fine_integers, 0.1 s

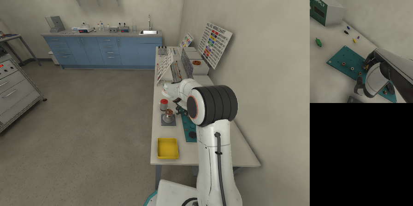R 649 80 16, 2 -4 -100, 20 -98 4, 18, tips 25 38 155, 24 93 156, 9 62 105, -14 57 94, -30 56 85. Camera 23 176 682, 72 17 -68, 23 -97 0
64857,7984,1598,30851,3048,220,1802,2459,3797,15509,2440,9295,15638,857,6163,10520,-1422,5687,9363,-3001,5583,8485

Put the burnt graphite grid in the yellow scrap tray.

64515,8606,4601,30929,3056,186,1609,2454,4028,15504,2423,9295,15621,858,6135,10569,-1425,5684,9372,-2957,5591,8499
